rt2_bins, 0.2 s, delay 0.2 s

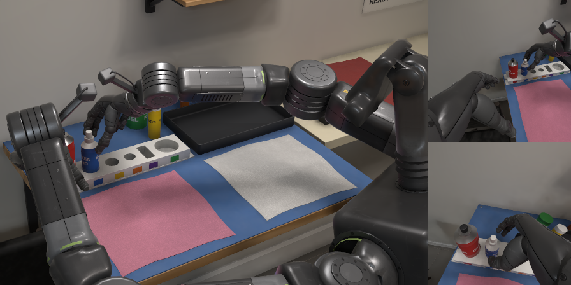R 747 94 101, 22 42 -88, 89 -46 0, 54, tips 15 12 125, 24 81 126, 6 82 126, -10 41 64, -22 40 58. L 602 295 191, -6 -45 -89, -99 12 1, 96, tips 15 12 123, 21 -106 124, 4 -106 125, -13 -107 122, -28 -104 102. Base. Camera -199 911 880, 52 -67 -53, -77 -64 5

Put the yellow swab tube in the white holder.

0 123 112 139 128 128 126 110 128 128 128 128 128 128 128 128 128 128 127 129 128 127 129 128 128 128 128 128 128 0 128 128 128 128 128 128 128 128 128 128 128 128 128 128 128 128 128 128
